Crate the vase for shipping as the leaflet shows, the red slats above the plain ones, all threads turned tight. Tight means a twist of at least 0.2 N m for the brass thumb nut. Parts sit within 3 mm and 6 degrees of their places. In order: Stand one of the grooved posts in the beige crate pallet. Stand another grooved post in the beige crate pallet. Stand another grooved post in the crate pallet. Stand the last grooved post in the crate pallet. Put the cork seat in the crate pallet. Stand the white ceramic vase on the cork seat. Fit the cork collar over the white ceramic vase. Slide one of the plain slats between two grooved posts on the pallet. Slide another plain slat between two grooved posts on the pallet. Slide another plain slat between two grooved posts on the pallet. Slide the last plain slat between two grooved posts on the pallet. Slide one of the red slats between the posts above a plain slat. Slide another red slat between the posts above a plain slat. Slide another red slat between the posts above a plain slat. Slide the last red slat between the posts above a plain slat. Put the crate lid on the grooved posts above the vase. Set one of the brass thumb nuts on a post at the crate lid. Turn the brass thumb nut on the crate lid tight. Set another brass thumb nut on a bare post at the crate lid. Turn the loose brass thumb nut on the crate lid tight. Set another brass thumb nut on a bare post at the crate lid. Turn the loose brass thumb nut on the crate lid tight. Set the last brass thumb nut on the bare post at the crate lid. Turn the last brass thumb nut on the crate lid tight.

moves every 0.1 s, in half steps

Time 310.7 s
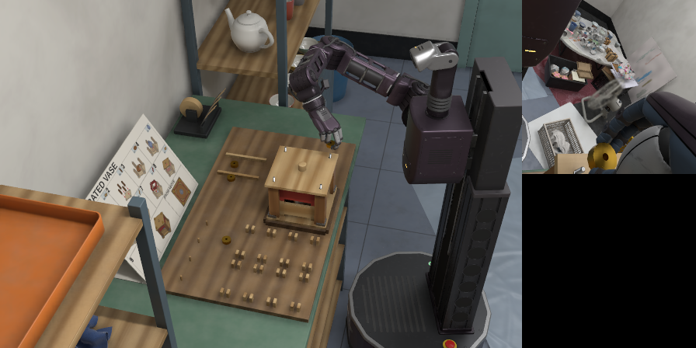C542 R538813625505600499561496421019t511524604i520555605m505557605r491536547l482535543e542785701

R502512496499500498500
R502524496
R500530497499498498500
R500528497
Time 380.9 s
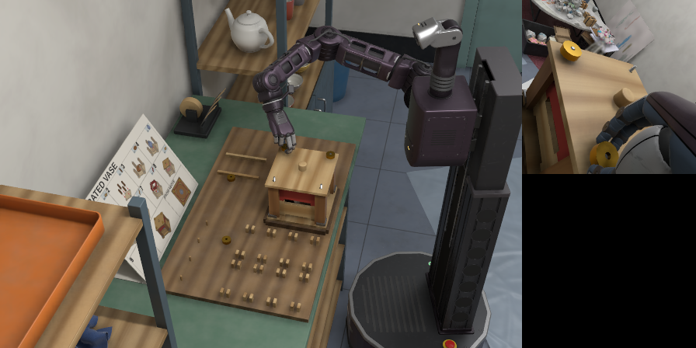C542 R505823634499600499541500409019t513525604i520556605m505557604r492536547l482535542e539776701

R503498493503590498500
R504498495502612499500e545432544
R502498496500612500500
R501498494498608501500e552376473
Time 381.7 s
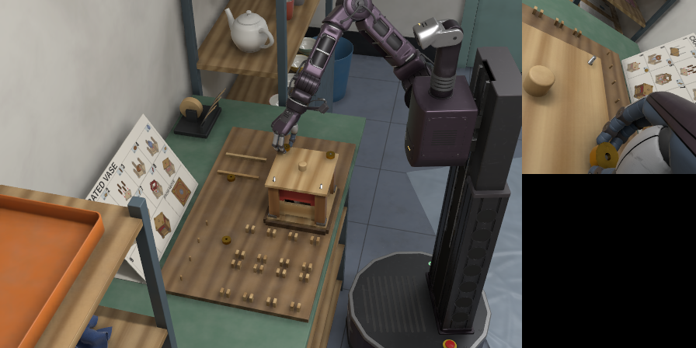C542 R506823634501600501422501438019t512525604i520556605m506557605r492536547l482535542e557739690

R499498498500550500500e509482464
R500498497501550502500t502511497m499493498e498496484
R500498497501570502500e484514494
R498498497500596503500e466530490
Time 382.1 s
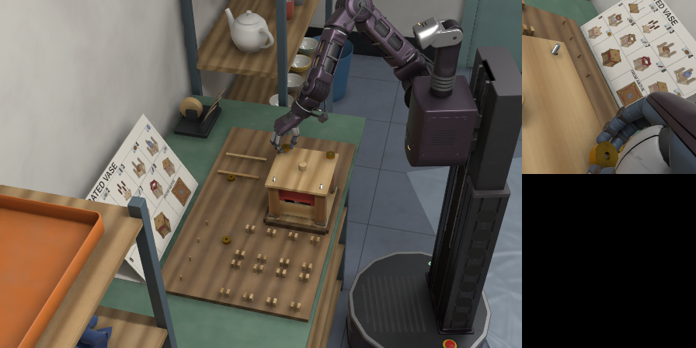C542 R506823634500600501402501478019t514525604i520556605m505557605r492536547l482535542e557738686

R499498498498612501500e463530465
R499498498500616500500
R499498498501616502500
R500498497501612502500t499511497m500495498e491508404
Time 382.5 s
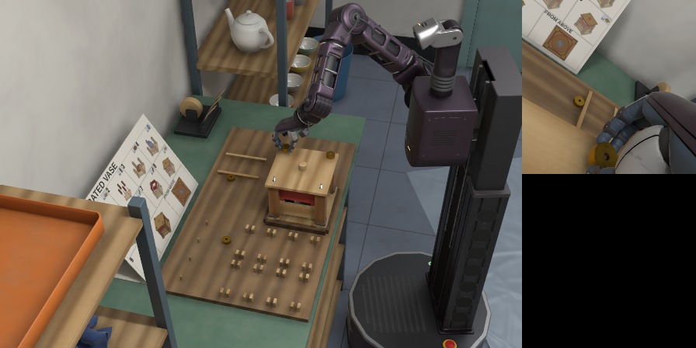C542 R505823633500600500417500556019t514525604i520556605m505557605r492536547l482535542e551742674

R502498499501584502500t500505499i500499500m500498499
R502498499502544499500t501499500i500501500m500501500e490514472
R503498500500510500500t501497500i500503500m500502500
R503498500500488500500t501495500i500505500m500504500
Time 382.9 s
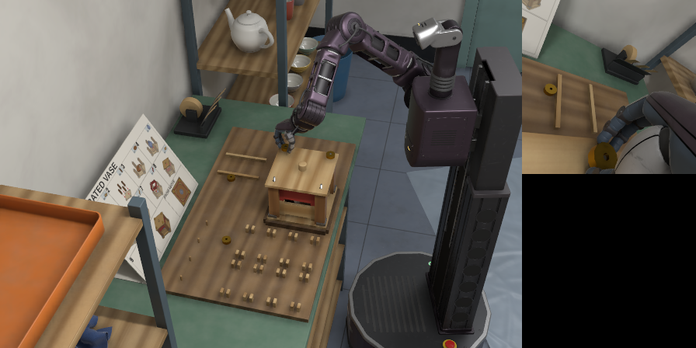C542 R505822633500600500435500576024t514522604i520558605m505559605r492536547l482535542e550744666

R503500500500452500500i500504500
R502500499502416499500t500496500i500501500m500502500r500500501l500500501e500498576
R503500500500396500500t499497500i500501500l500499503e492518613
R503500500499390498500r500498505l500498505
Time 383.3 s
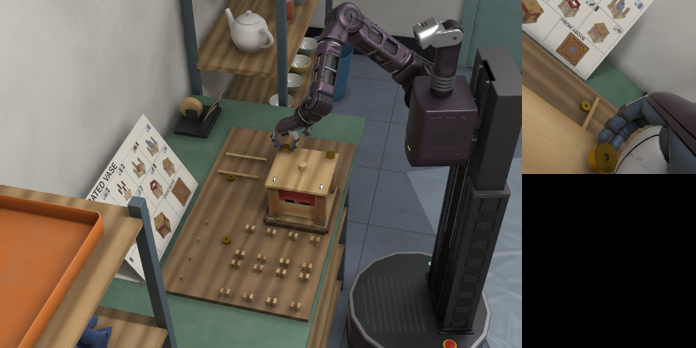C542 R506823633500600501404500528031t514518604i520561605m505562605r492536548l482534544e549745680

R503500500499388498500r500499503l500499503
R503500498499388498500e511530602
R503498498498396501500t499499500r500500502l501500501
R502498499498404501500
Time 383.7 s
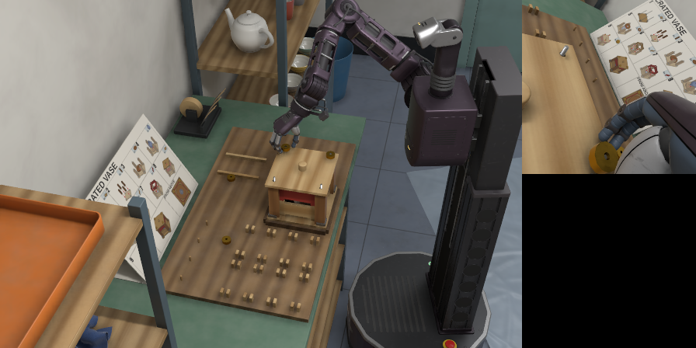C542 R506822634500600501411501454032t513517604i520562605m505562605r492534552l482533547e551751700

R500500500499410498500l500500501e501536550
R499500498499414498500r500500502l500500501
R499498498497418500500l500500501
R500500500500412500500l500500501
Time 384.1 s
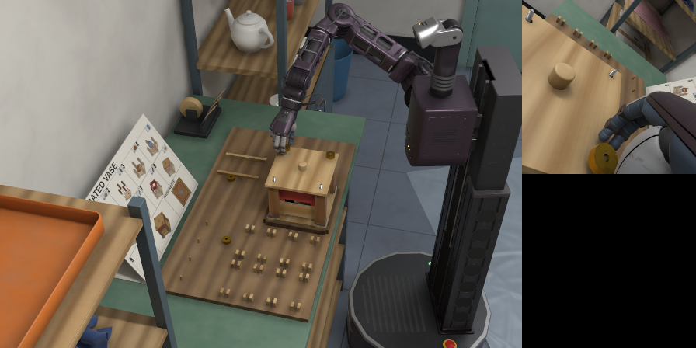C542 R506822634500600501454501411033t513516604i520562605m505562605r492534554l482533548e549762709

R500500500500402500500r500500501l500500501
R500500497500394500500e461574476
R502500496499390498500l501499501
R502500496499408498500t500511500i500490500m500490500
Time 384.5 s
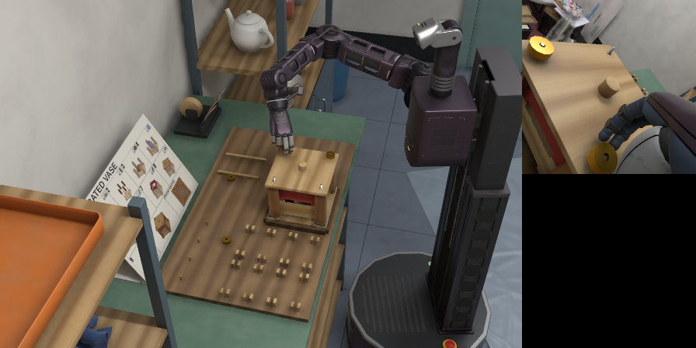C542 R506822634501600500526500403032t513517604i520561605m505561605r492534555l482533550e541778706

R502500496500440500500t500504500i500499500m500499500
R502500499501470502500t500503500i500498500m500497500
Rt500499500i500496500
Ri500496500m501500500
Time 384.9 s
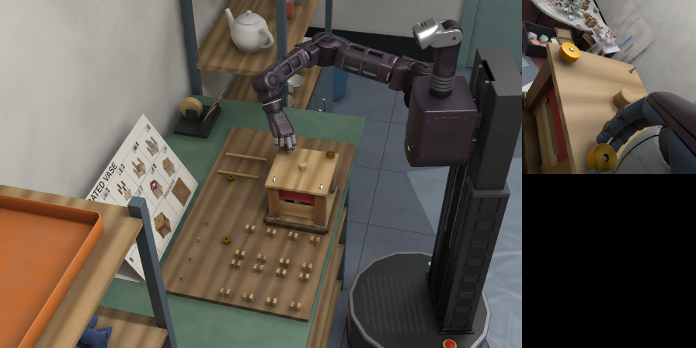C542 R506822634500600500545500410023t513521604i520556605m505558605r492534555l483532550e538781701

Ri500495500m500501500
R502500499500500500500t500505499i500499499m500498499
Rt501509498i499497499m500495499r500500498l500500498
R502500499500506500500t501506499i499498499m500496499
R500500497501546502500i499497499r500500498l500500498e517480532
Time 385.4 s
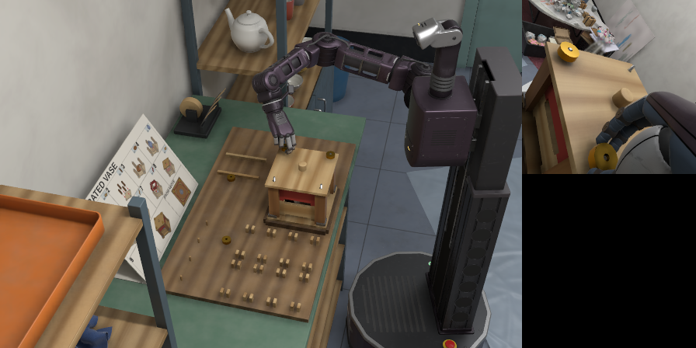C542 R505823634500600500540500408021t513523604i520556605m505557605r492534553l482532548e538781701

R500500497501588502500t501506499i499496499m500496499r500500498l500500498
R503498498498608501500t501508498r500500498e545442557
R503498498498610501500t501510498i499494499m500496499r500500498l501501498
R502498496498600501500t502511497i499493498r499500498l501501498e541404503
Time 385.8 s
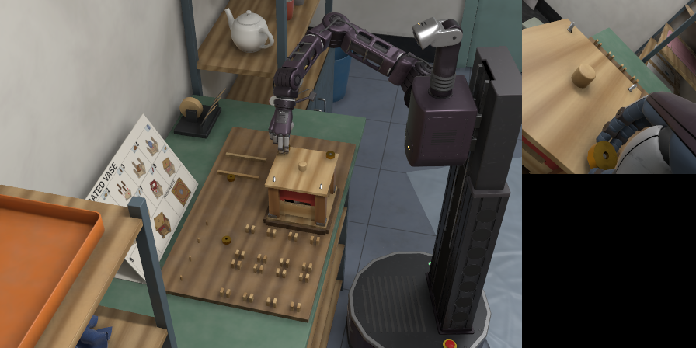C542 R505823634500600501467501405020t512524604i520556605m506556605r492534551l483533546e546770710

R504498495498588501500m499495498r499500498
R502498496498580501500r500500498l500500498
R503498498500578500500t503511497r500501498e523426452
R503498498500576500500e504468468
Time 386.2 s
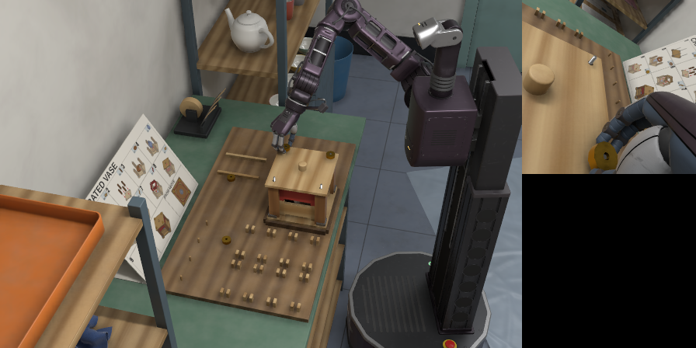C542 R506823634501600501421501438019t511524604i520556605m505556605r492534549l482533544e552751703

R502498496500580500500e490492472
R502498496501592502500
R501498494501608502500r500501499l500501500
R501498494501616502500e488474399
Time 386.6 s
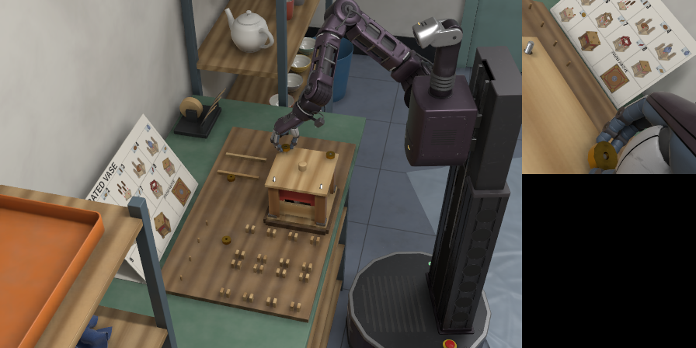C542 R506823634501600500400501502019t511524604i520556605m505555605r492535548l482534543e550748693

R499498496501616502500
R499498496501616502500e495486389
R500498497503608500500t503508498i499495499m500497499l500501499e502490391
R502498496503576500500t501503500i500499500m500499500l500501500e506492418
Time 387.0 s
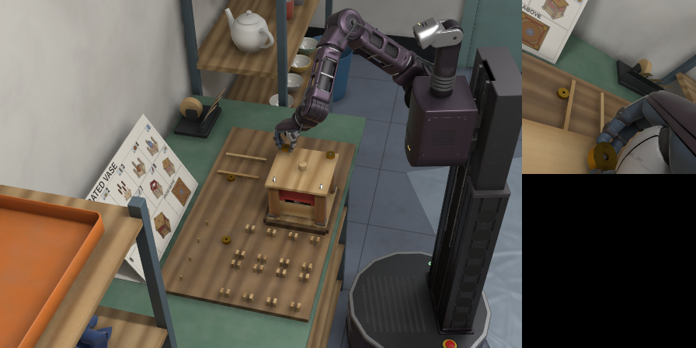C542 R505823634500600500430500571020t511523604i520556605m505555605r492536548l482535543e549745671

R502498496503538500500t500499500i500502500m500501500l500499500
R500498497500506500500t500497500i500503500m500503500l500499501e505496487
R502498499500484500500t501496500i500505500m500504500
R502498499500446500500i500503500
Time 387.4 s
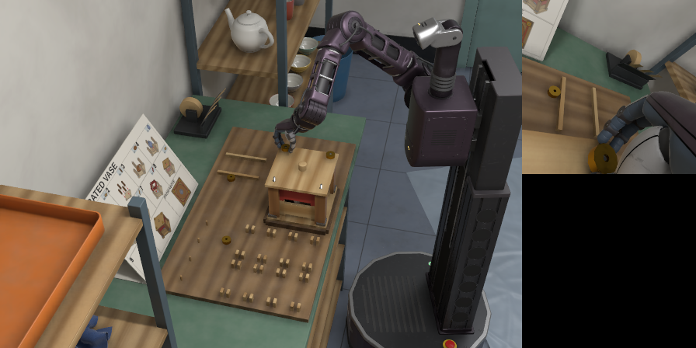C542 R505823633499600500429499571027t511519604i520560605m505559605r492536548l482534544e550744667

R503500498500410497500t501498500i500502500m500502500r500500501e495506587
R504500499500394497500t501498500i500501500m500502500l500500502e490522615
R503500500500390500500i500501500r500498505l500499503
R503500500498390501500i500501500m501501500r500499504
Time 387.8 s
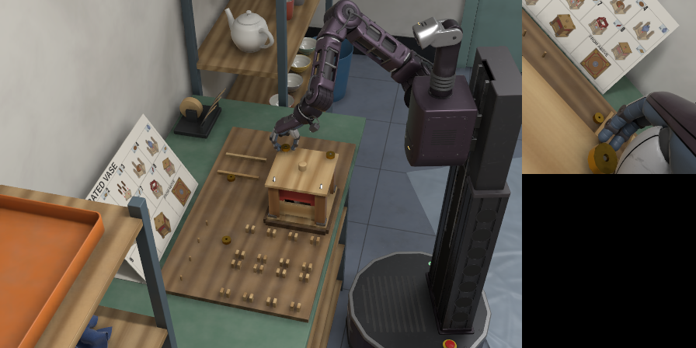C542 R505823633500600501400500504031t512517604i520561605m505561605r492534551l481533546e549746686

R503500498500390500500l501498503e512530597
R502498499500398500500r500500502l501499502
R502498499500406500500
R500500500499412498500r500500502l500500501
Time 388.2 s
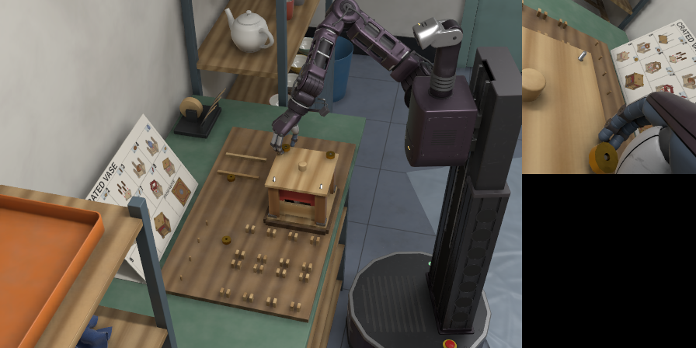C542 R506823634500600501422501437032t512517604i520562605m505562605r492534553l482532548e551753703

R499500498497414500500m500501500
R499500498497414500500r500500502
R500500500500408500500l500501501
R500500500502400499500
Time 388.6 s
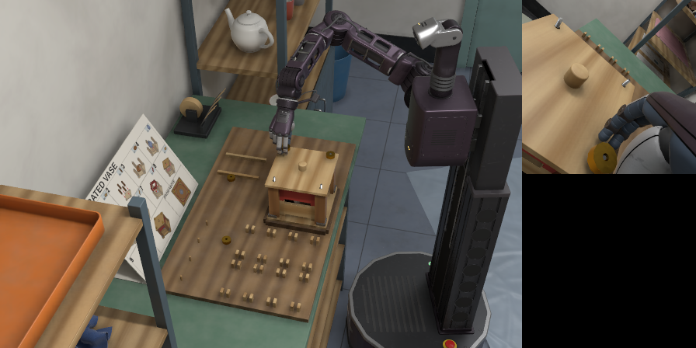C542 R505823634500600501475501403032t512517604i520562605m505562605r492534555l482532549e547769711

R500500500500392500500
R500500497499392498500t501503500i500497500m500497500e458552447
R502500496499416498500t501506500i500494500m500494500
R502498496500450500500t501505500i500498500m500498500r500500499
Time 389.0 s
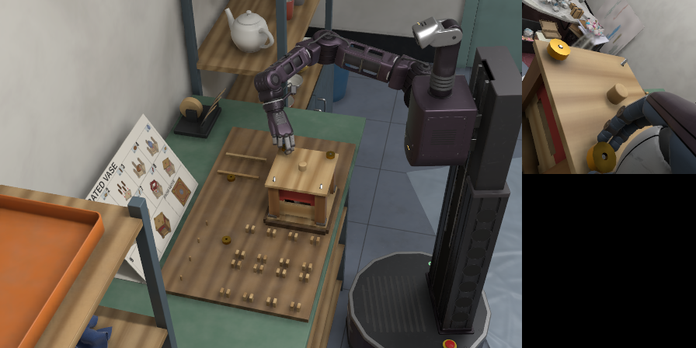C542 R505823634501600500539499408025t513521604i520558605m505559605r492534556l482533550e539780703

R503500498501476502500t500503500i500496500m500495500r500499500
Rt500498500i500496500m500495500
hold
Rt500501500i500500499m500499500
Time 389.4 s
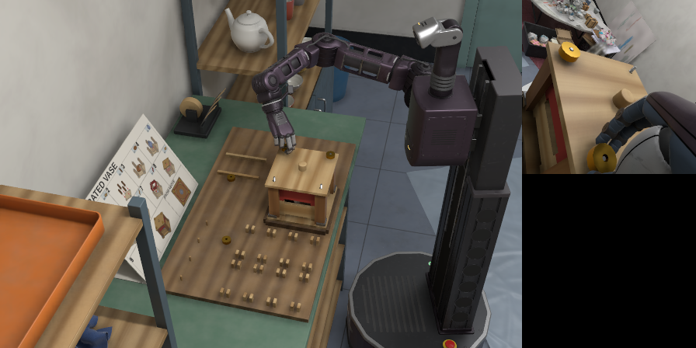C542 R505823634500600500545500411023t513520604i520555605m506555605r492533556l482533550e538781700

Rt500507499i500498499m500498499r500501499
R500498500500518500500t501512498i499496499m500496498r500500497l501500498
R500498500501562502500t501513497i499494499m499494497e523480543
R502498499501598502500m499493497r500500497l501500498
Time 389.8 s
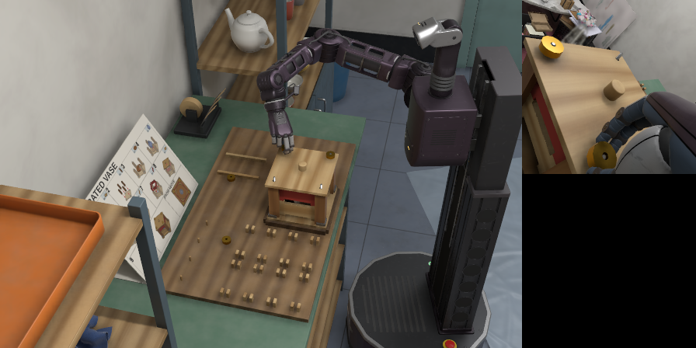C542 R505823634500600501519501402020t513523604i520555605m505556605r492533553l483533548e540780704

R502498499501610502500i499492498m499492497l500500498e544440552
R502498499498608501500t500511497r500500498l500500498e544412525
R502498499498596501500r500500498l500500498
R502498499498588501500e535396470
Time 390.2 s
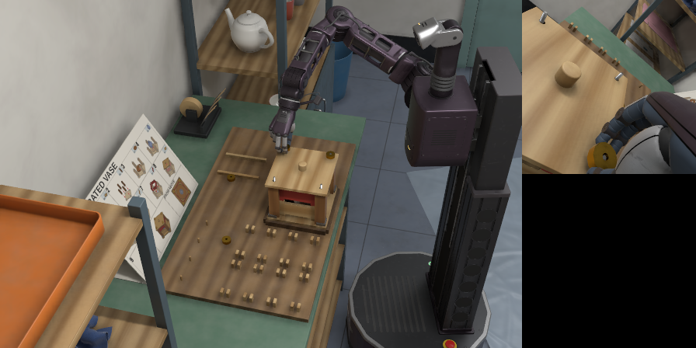C542 R505823634500600501449501414019t513523604i520555605m505555605r492534550l482533546e548764710

R502498499498584501500m500493498r500500498l500501498e528408456
R502498499500582500500e511450463
R502498499500580500500e493492476
R500498497501588502500r500501499l500501499
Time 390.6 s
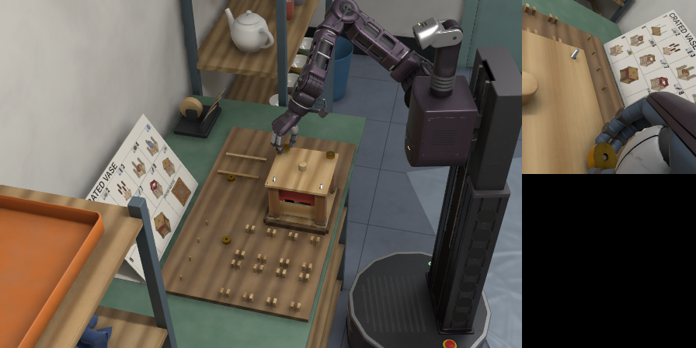C542 R505823634501600501410501456019t513523604i520555605m505556605r492534549l482534544e551753703

R500498497500602503500
R500498497500612503500e486472410
R500498497498614501500r499501499l500501499e491470394
R500498497500616500500e494476387
